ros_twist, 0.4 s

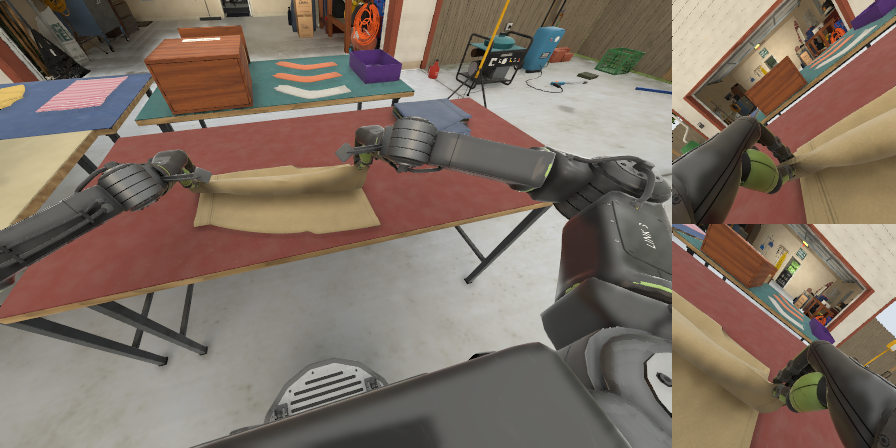R 552 -196 906, 35 1 -94, 94 1 35, 0, tips 17 40 125, 22 54 127, 4 48 125, -12 47 122, -27 49 109. L 637 229 867, 44 1 -90, -90 -1 -44, 2, tips 15 -36 124, 22 -53 126, 9 -53 126, -12 -47 122, -28 -49 109. Base. Head -14 50. Camera 97 -19 1244, 62 -16 -77, -24 -97 0

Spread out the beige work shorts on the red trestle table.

right_twist: {linear: {x: -0.045, y: -0.002, z: -0.113}, angular: {x: 0.00, y: -0.02, z: 0.00}}
right_gripper: {position: 0.000}
right_thumb: {thumb_x: 0.000, thumb_y: 0.000, thumb_z: 0.000}
right_index: {index_x: 0.000, index_y: 0.000, index_z: 0.000}
right_middle: {middle_x: 0.000, middle_y: 0.000, middle_z: 0.000}
right_ring: {ring_x: 0.000, ring_y: 0.000, ring_z: 0.000}
right_little: {little_x: 0.000, little_y: 0.000, little_z: 0.000}
left_twist: {linear: {x: -0.025, y: 0.000, z: -0.060}, angular: {x: 0.00, y: -0.10, z: 0.00}}
left_gripper: {position: 0.000}
left_thumb: {thumb_x: 0.000, thumb_y: 0.000, thumb_z: 0.000}
left_index: {index_x: 0.000, index_y: 0.000, index_z: 0.000}
left_middle: {middle_x: 0.000, middle_y: 0.000, middle_z: 0.000}
left_ring: {ring_x: 0.000, ring_y: 0.000, ring_z: 0.000}
left_little: {little_x: 0.000, little_y: 0.000, little_z: 0.000}
cmd_vel: {linear: {x: 0.000, y: 0.000}, angular: {z: 0.000}}
head: {pan: 0.00, tilt: 0.00}
